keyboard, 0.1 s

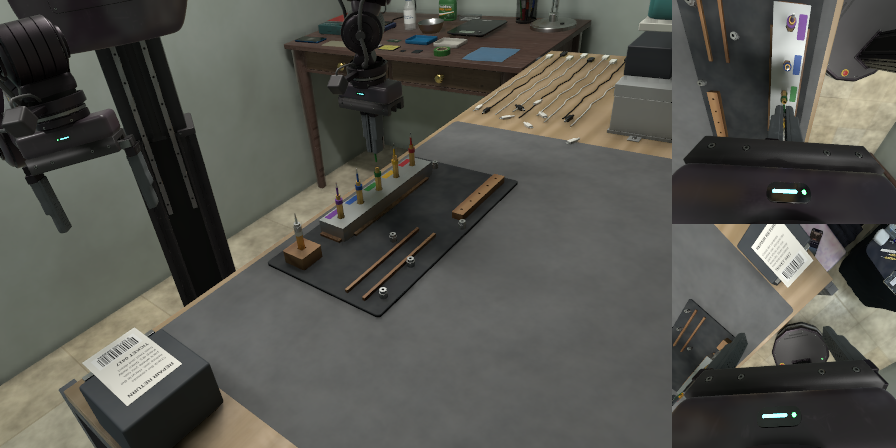R -348 319 594, 12 99 -13, -98 10 -15, 110. L 18 412 896, 0 100 0, -75 0 66, 2. Base. Camera 539, -7 54 84, 99 13 0

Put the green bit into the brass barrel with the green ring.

L> f3 s1 x2
